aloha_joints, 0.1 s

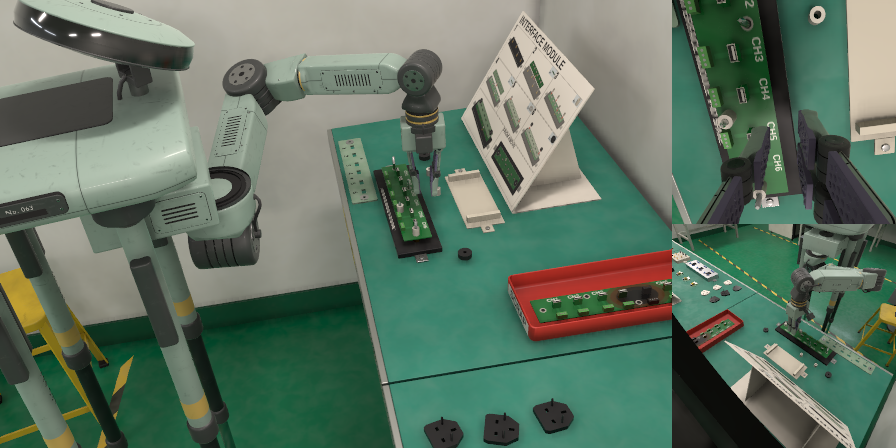R joints -75 107 75 111 68 97 -113, 641 122 93, 0 -1 -100, 96 -27 0, 21. Torso joints 569. Base. Camera 253 -1074 939, 13 79 -59, 96 -24 -11
[-1.318, 1.872, 1.317, 1.933, 1.186, 1.687, -1.973, 0.17, 0.569, 0.000, 0.000, 0.000]

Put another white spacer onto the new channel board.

[-1.304, 1.847, 1.381, 1.785, 1.259, 1.691, -1.896, 0.17, 0.569, 0.000, 0.000, 0.000]
